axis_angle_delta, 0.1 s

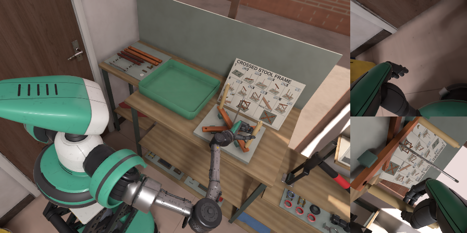R 643 -466 1021, 54 -83 -16, 83 55 -5, 15, tips 14 31 124, 23 61 125, 5 61 125, -10 43 56, -22 42 51. L -5 334 321, 5 -47 -88, 40 -80 45, 96, tips 15 12 123, 21 -106 124, 4 -106 125, -13 -107 122, -28 -104 102. Base. Camera -102 -510 1829, 55 37 -75, 62 -78 6

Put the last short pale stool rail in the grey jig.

right position: -0.3 0.3 0.3; rotation: 0.91 -0.41 0.02 0.5; gripper: 0.0; thumb: 0.3 3.6 -1.7; index: -0.2 -1.5 -0.6; middle: 0.0 -1.6 -0.8; ring: 0.0 -0.1 0.1; little: 0.0 0.0 0.0
left position: 0.0 0.0 0.0
